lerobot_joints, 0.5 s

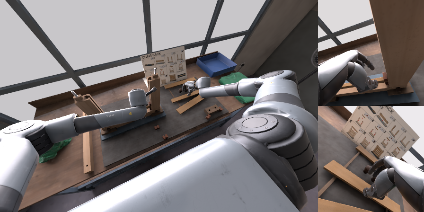R joints 39 77 -85 79 30 -7 70, 576 -486 80, 3 0 -100, 100 -1 3, 44, tips 17 17 124, 26 77 125, 6 77 124, -13 40 67. L joints 65 26 -88 100 28 -74 122, 537 -108 188, 1 -29 -96, -96 -27 7, 18, tips 17 -22 123, 26 -70 125, 6 -44 75, -13 -41 67. Torso joints 798. Base. Head -24 55. Camera 116 -29 742, 52 -23 -82, -41 -91 0
{"right_j1.pos": 38.7, "right_j2.pos": 77.1, "right_j3.pos": -85.2, "right_j4.pos": 78.6, "right_j5.pos": 29.9, "right_j6.pos": -6.7, "right_j7.pos": 70.0, "right_grip.pos": 46, "right_thumb_x.pos": 16.9, "right_thumb_y.pos": 16.6, "right_thumb_z.pos": 123.6, "right_index_x.pos": 26.3, "right_index_y.pos": 76.8, "right_index_z.pos": 124.6, "right_middle_x.pos": 5.6, "right_middle_y.pos": 77.4, "right_middle_z.pos": 124.3, "right_ring_x.pos": -13.1, "right_ring_y.pos": 40.2, "right_ring_z.pos": 66.8, "left_j1.pos": 65.2, "left_j2.pos": 26.3, "left_j3.pos": -88.1, "left_j4.pos": 99.7, "left_j5.pos": 28.0, "left_j6.pos": -73.6, "left_j7.pos": 122.4, "left_grip.pos": 19, "left_thumb_x.pos": 16.9, "left_thumb_y.pos": -22.3, "left_thumb_z.pos": 123.4, "left_index_x.pos": 25.6, "left_index_y.pos": -70.2, "left_index_z.pos": 125.2, "left_middle_x.pos": 5.6, "left_middle_y.pos": -43.9, "left_middle_z.pos": 75.0, "left_ring_x.pos": -13.1, "left_ring_y.pos": -40.5, "left_ring_z.pos": 66.8, "t1.pos": 798.0, "forward.pos": 0.0, "left.pos": 0.0, "turn_left.pos": 0.0, "pan.pos": -23.9, "tilt.pos": 55.0}

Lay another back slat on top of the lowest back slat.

{"right_j1.pos": 37.0, "right_j2.pos": 74.3, "right_j3.pos": -84.0, "right_j4.pos": 75.3, "right_j5.pos": 28.8, "right_j6.pos": -6.1, "right_j7.pos": 69.3, "right_grip.pos": 46, "right_thumb_x.pos": 16.8, "right_thumb_y.pos": 16.0, "right_thumb_z.pos": 123.5, "right_index_x.pos": 26.3, "right_index_y.pos": 76.5, "right_index_z.pos": 124.6, "right_middle_x.pos": 5.6, "right_middle_y.pos": 77.7, "right_middle_z.pos": 124.3, "right_ring_x.pos": -13.1, "right_ring_y.pos": 40.2, "right_ring_z.pos": 67.2, "left_j1.pos": 65.2, "left_j2.pos": 26.3, "left_j3.pos": -88.1, "left_j4.pos": 99.6, "left_j5.pos": 28.0, "left_j6.pos": -73.6, "left_j7.pos": 122.4, "left_grip.pos": 19, "left_thumb_x.pos": 17.0, "left_thumb_y.pos": -22.1, "left_thumb_z.pos": 123.4, "left_index_x.pos": 25.5, "left_index_y.pos": -69.9, "left_index_z.pos": 125.2, "left_middle_x.pos": 5.6, "left_middle_y.pos": -44.2, "left_middle_z.pos": 74.1, "left_ring_x.pos": -13.2, "left_ring_y.pos": -40.3, "left_ring_z.pos": 66.4, "t1.pos": 798.0, "forward.pos": 0.0, "left.pos": 0.0, "turn_left.pos": 0.0, "pan.pos": -23.9, "tilt.pos": 55.0}
